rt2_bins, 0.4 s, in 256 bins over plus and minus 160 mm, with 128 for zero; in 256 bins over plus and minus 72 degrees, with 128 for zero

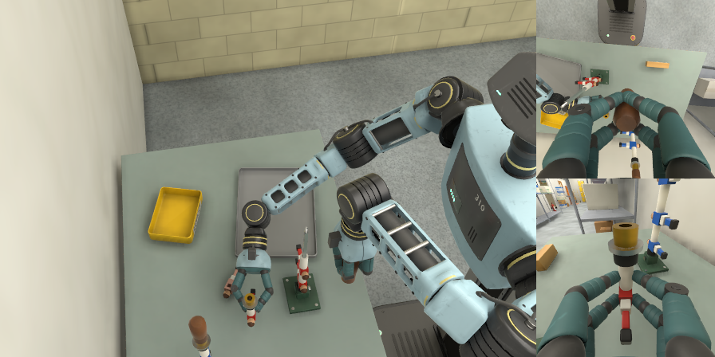R 564 -17 89, 20 91 -35, 98 -22 0, 12, tips 18 -13 130, 19 15 131, -19 14 131, -19 -14 131. L 379 73 395, 0 -1 -100, -7 100 -1, 0, tips 21 3 127, 19 -8 130, -19 -5 128, -19 6 129. Base. Camera 615 596 1403, -9 -60 -80, -99 17 -1

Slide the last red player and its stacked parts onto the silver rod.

0 111 120 196 128 127 134 254 128 128 128 128 128 128 128 128 128 128 128 128 128 128 128 128 128 128 255 128 128 128 128 128 128 128 128 128 128 128 128 128 128 128
